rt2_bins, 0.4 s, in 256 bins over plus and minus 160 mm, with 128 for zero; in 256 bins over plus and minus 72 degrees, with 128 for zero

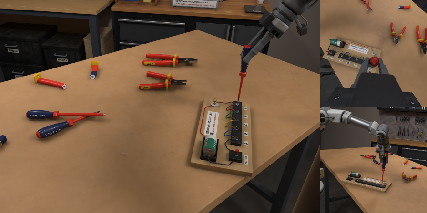R 583 143 207, -6 54 -84, 99 14 2, 27. Camera -281 270 556, 83 13 -54, 17 -99 2

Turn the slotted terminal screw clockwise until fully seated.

0 128 127 128 128 128 137 254
